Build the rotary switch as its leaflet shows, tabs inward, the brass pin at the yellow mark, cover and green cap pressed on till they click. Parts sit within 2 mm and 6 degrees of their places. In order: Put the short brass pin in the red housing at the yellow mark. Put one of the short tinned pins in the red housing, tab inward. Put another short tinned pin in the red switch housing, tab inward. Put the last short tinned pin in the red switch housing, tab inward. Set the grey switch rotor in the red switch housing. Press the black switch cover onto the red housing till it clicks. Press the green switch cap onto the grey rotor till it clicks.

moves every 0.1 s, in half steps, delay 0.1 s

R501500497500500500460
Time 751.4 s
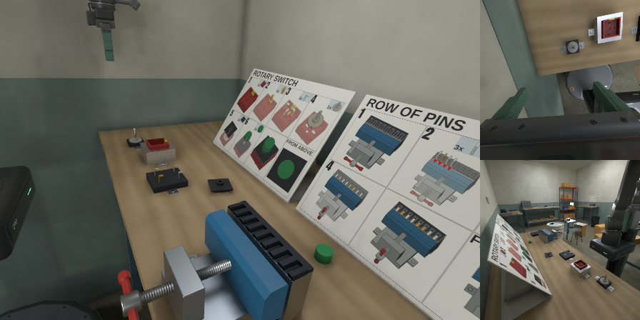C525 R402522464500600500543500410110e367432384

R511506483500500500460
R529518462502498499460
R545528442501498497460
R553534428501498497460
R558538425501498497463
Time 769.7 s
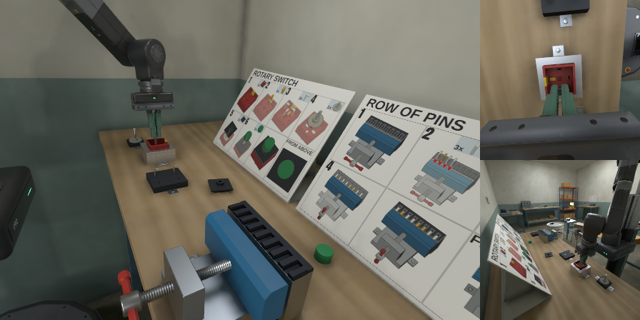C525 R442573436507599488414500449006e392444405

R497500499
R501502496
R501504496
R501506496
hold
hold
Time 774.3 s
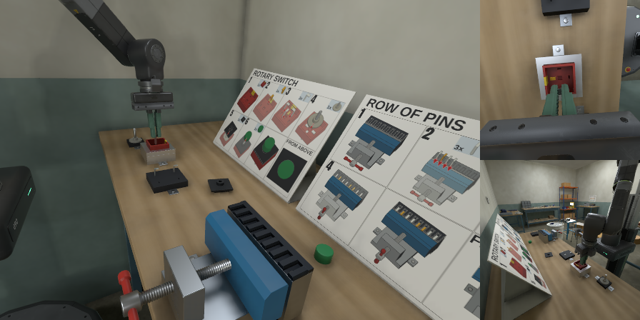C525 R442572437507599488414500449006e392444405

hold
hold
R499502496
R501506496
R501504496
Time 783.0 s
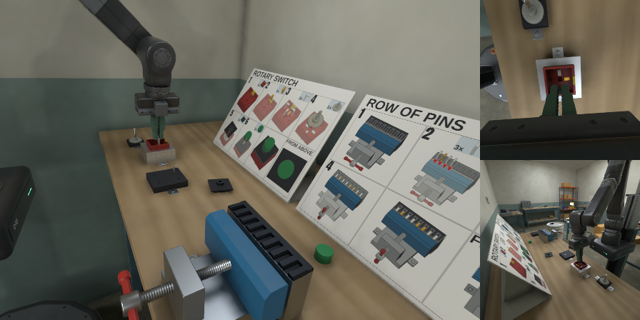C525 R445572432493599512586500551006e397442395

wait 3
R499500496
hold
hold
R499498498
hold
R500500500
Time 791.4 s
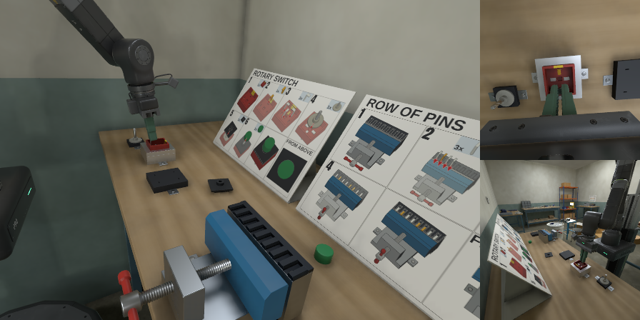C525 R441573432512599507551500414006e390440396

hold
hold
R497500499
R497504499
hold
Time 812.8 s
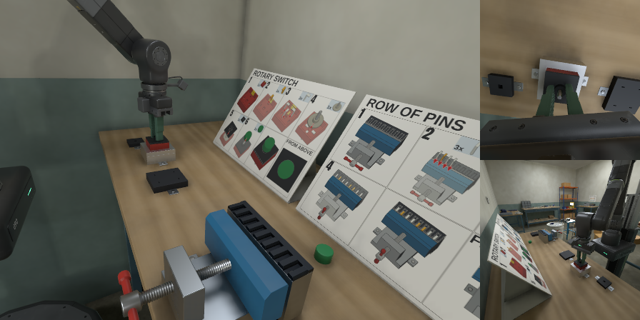C525 R444573434500600500570500429018e395443400

R499506498499500498516
hold
R499500498
hold
hold
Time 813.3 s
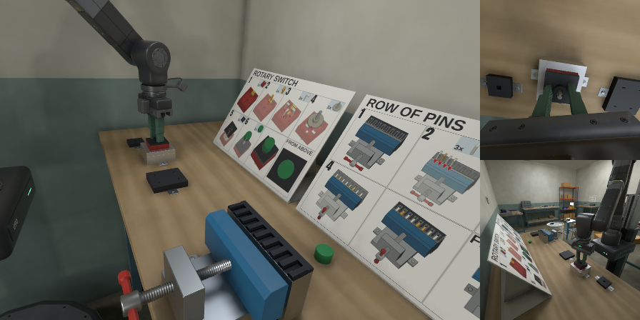C525 R444574434500600500570499429035e395443401

R499500498
hold
hold
hold
R499468498
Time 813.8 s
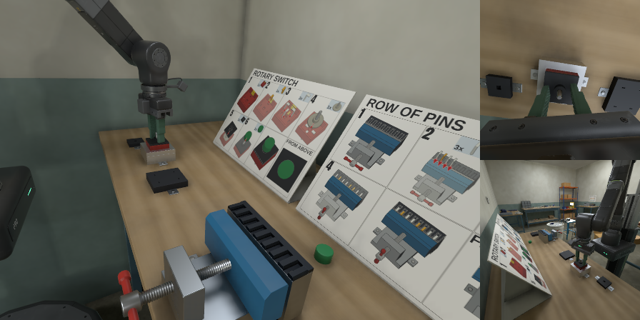C525 R444574433500600500570499429034e395443401

R504438492502500499516
R524440472
R551460451
R569484436
R575500429
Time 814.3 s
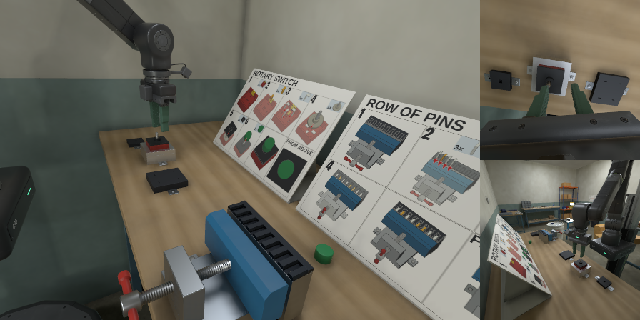C525 R449563428501600501570500429049e393439392

R577506429498500501500
R575508429
R574508428
R576506427
R577506429
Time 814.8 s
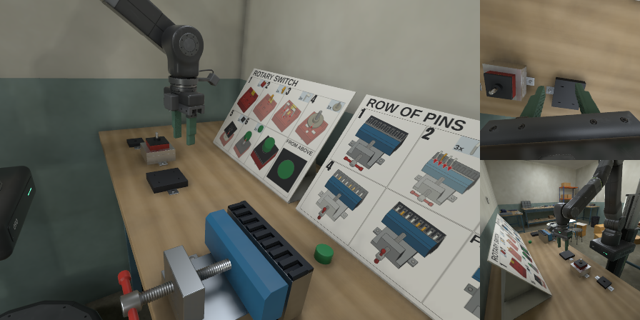C525 R470564409500600500570500429050e406442387

R575506429
R574506428
R574508428
R575508429
R575506429
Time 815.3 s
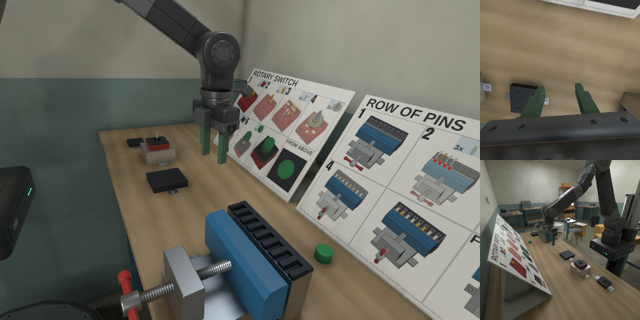C525 R491566389500600500570500429050e420449380

R575506429
R575506429
R573506430
R573506430
R575506429
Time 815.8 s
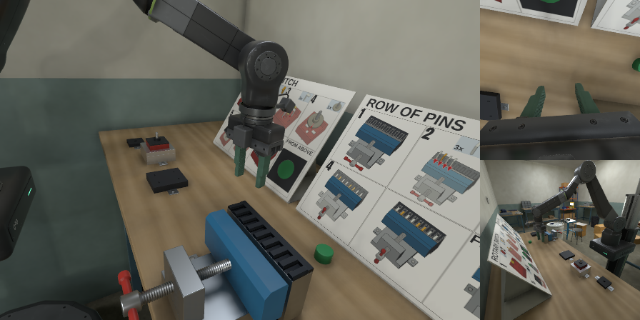C525 R513568369500600500571500429050e435459372

R576506431
R576506431
R573506430
R571506431
R567510437
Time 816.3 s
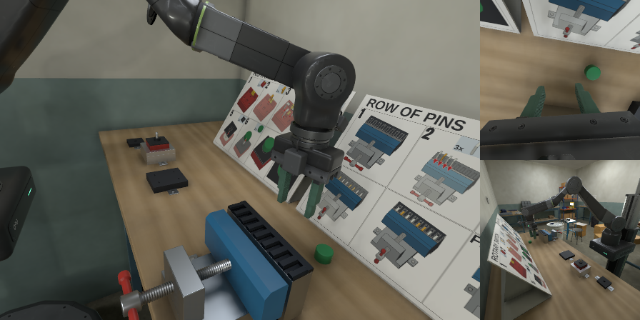C525 R534570349500600500571500429050e449475362

R550520455
R528532476
R509538490
R501538497
R498522501
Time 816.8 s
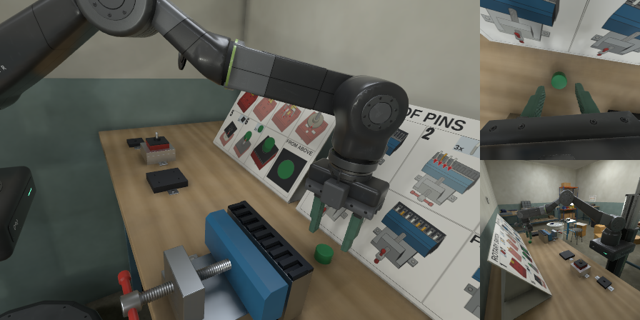C525 R545577338500600500570500429050e459490357

hold
hold
R496498501
hold
R497504503
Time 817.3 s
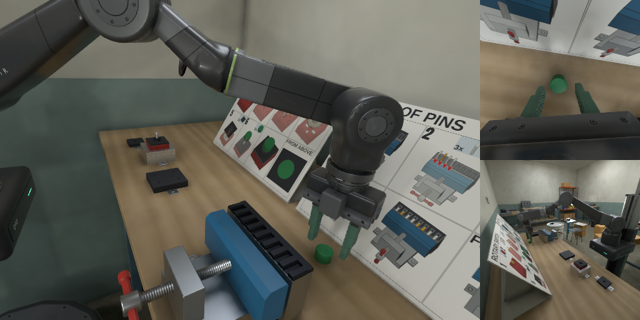C525 R545581338500600500570500429050e459492357

R498514505
R498522505
R497522503
R496516501
hold
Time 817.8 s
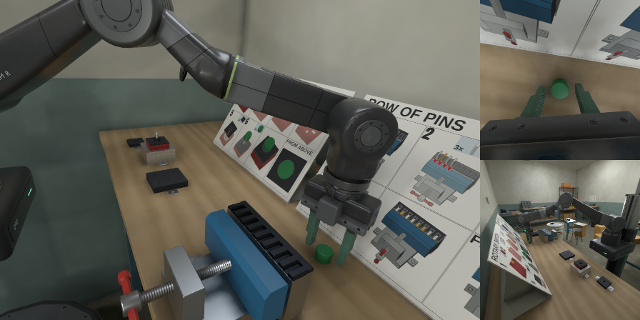C525 R545585339500600500570500429050e460493357

hold
R498498501500500500460
R498498501500500500460
R498498501500500500460
R496496501500500500465
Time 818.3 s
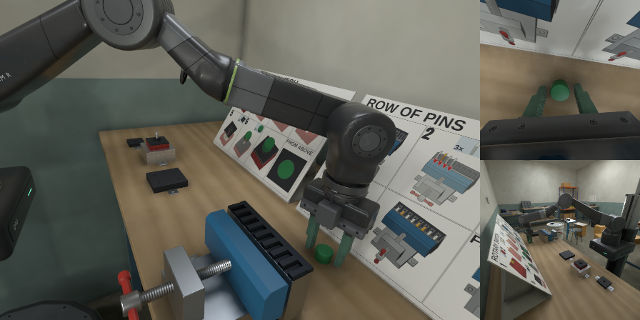C525 R545586339500600500570500429036e460494357

hold
hold
R498498501
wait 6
R497498503
hold
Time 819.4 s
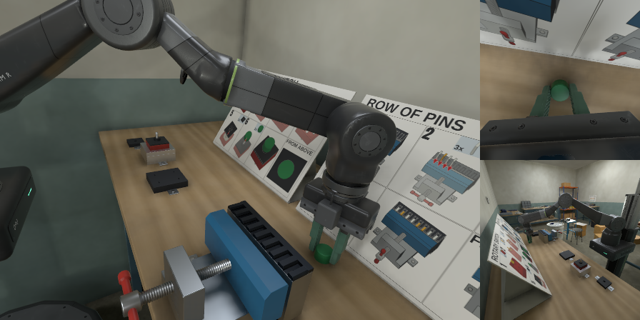C525 R545586339500600500570500429031e460494357

hold
hold
R496466501
R494432502
R484414510
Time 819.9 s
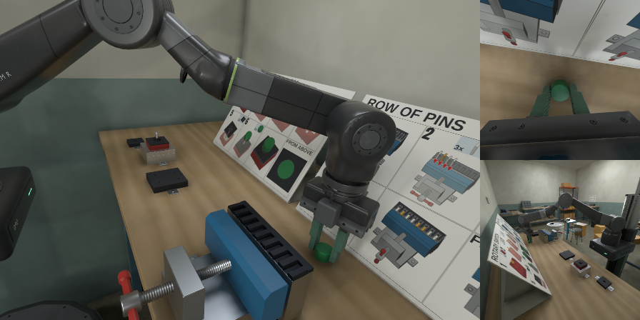C525 R545584339500600500570500429031e460493357

R472418522
R450442545
R431472562
R421488572500500500500
R421492572
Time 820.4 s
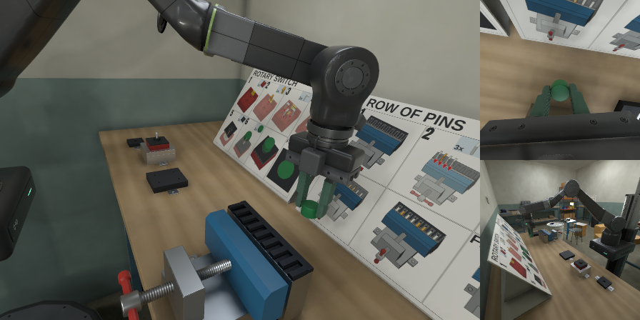C525 R535567348500600500570500429031e449475362

R421492570
R421492570
R421492570
R421492570
R421492572
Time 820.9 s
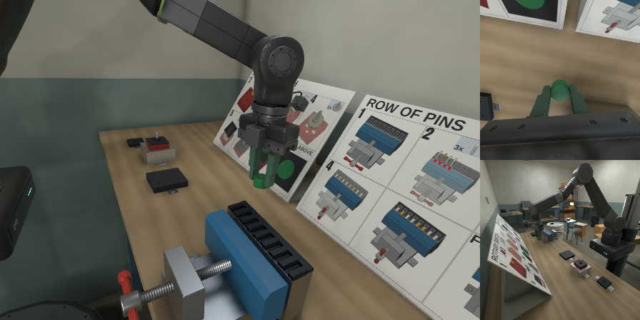C525 R514565368501600500570500429031e434458371

R421492572
R421492570
R421492570
R421492570
R421492570
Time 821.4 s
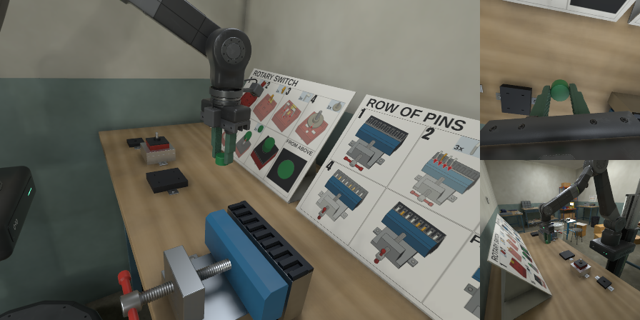C525 R493564388501600500570499429031e420448380

R422492569
R422492569
R422492569
R421492570
R420492568
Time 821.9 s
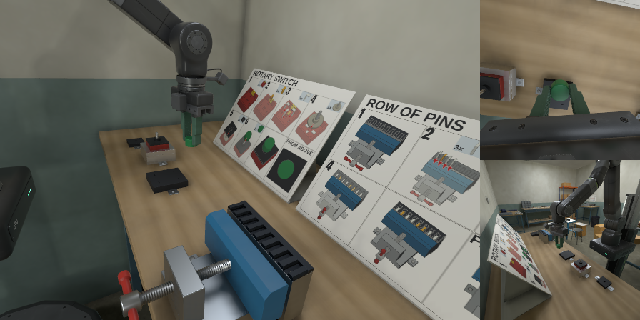C525 R472562407501600500570499429031e405442386

R422492567
R422492569
R424494567
R434498559
R446504546
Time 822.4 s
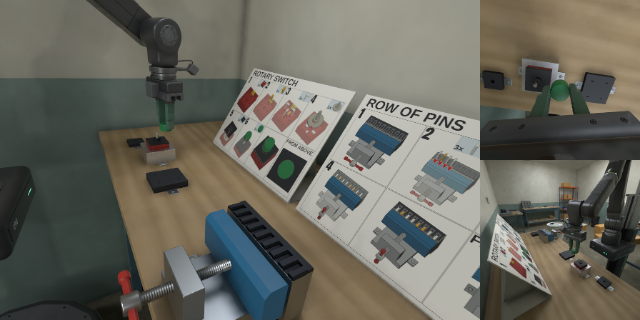C525 R451560427501600500570499429031e393439391

R469516526
R488526508
R498520501
hold
hold
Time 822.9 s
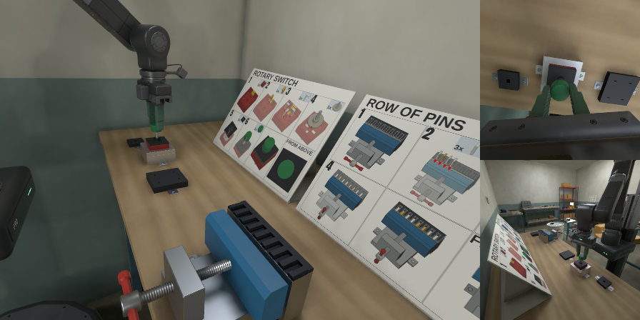C525 R444565434500600500570500429031e391440396

hold
hold
hold
R501500496
hold
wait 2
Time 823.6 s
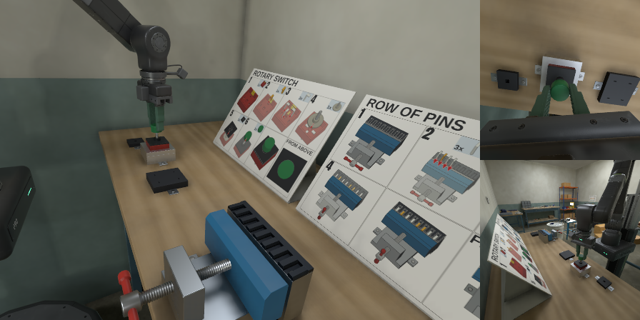C525 R444565433500600500570500429031e391440396

R500504500
R500508500
R499508498
R499508498
hold
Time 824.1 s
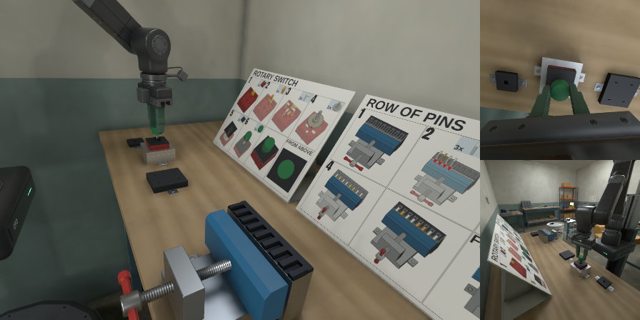C525 R444566434500600500570500429031e392440396

hold
hold
hold
R497506499
R497512499
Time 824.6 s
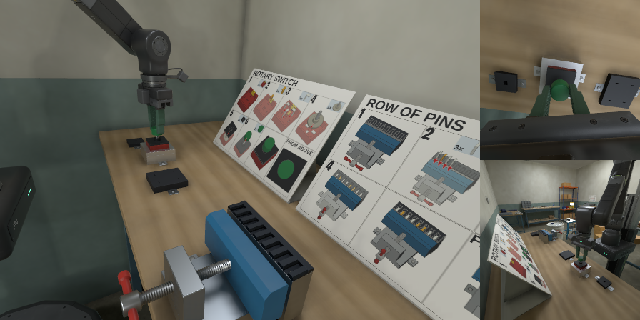C525 R444567434500600500570500429031e392441397

R499512498
R499510498
R499512498
hold
hold
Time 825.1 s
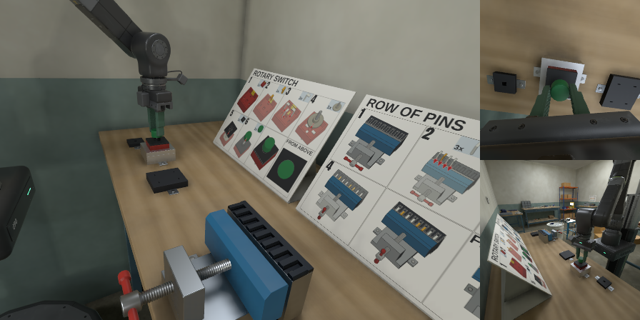C525 R444569434500600500570500429031e393441398

R499504498
R499498498
R499492498
R499486498
R499488498
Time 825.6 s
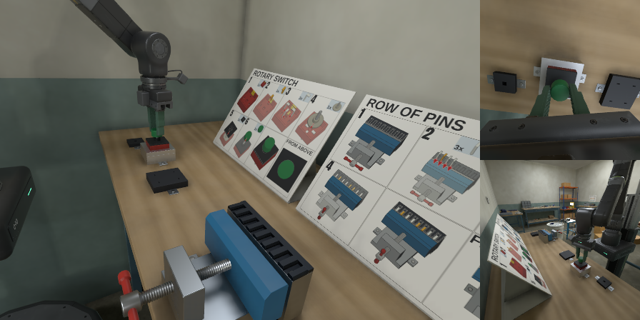C525 R444568434500600500570500429031e393441397

hold
hold
hold
hold
hold
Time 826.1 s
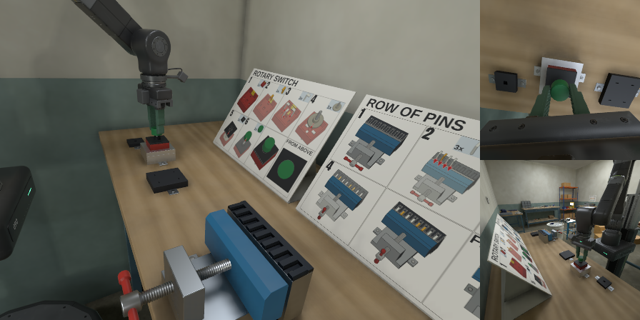C525 R444567434500600500570500429031e392441397

R499502498
R499506498
R499506498
R499506498500500500519
hold
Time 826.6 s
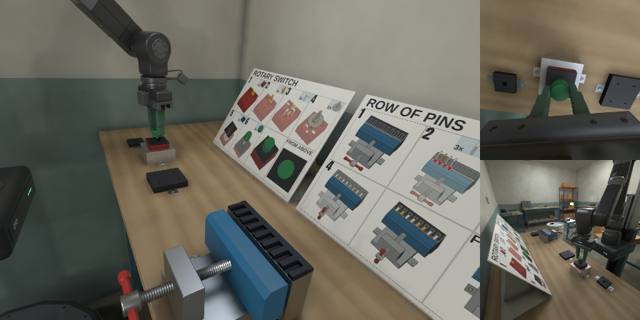C525 R444568434500600500570500429031e393441397

hold
hold
hold
hold
R497476499
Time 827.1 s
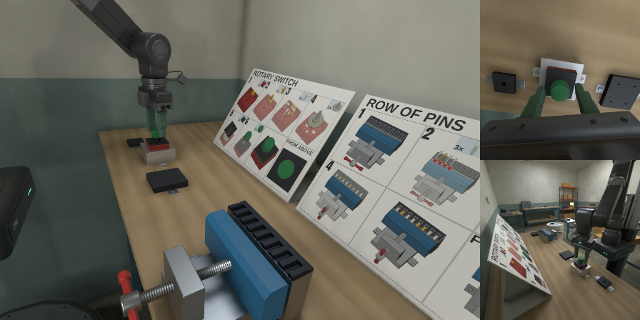C525 R444569434500600500570500429050e393441398

R497454499
R492442494
R486440490
R478438484
R470438481
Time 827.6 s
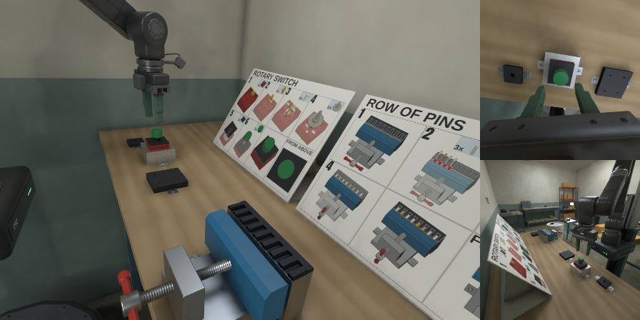C525 R442556433500600500570500429050e387437391

R470446481
R478458484
R489478491
hold
hold
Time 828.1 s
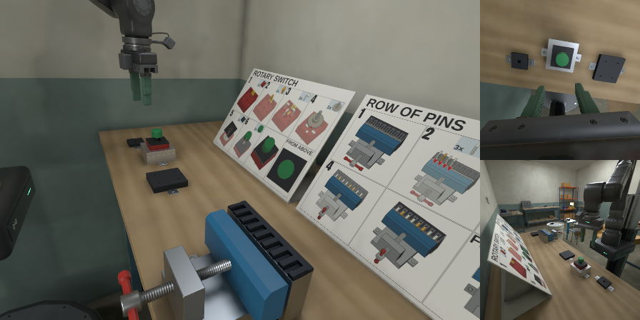C525 R436545429500600500570500429050e378432381

hold
hold
hold
hold
hold
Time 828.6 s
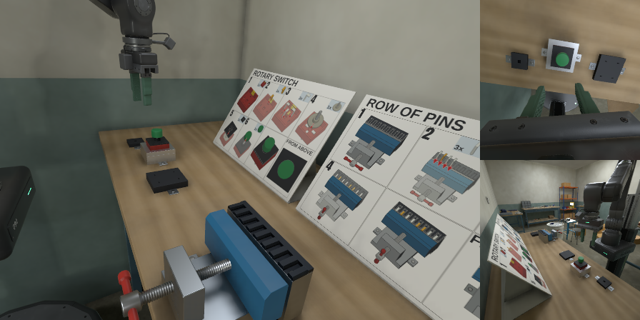C525 R436545429500600500570500429050e378433381

hold
hold
hold
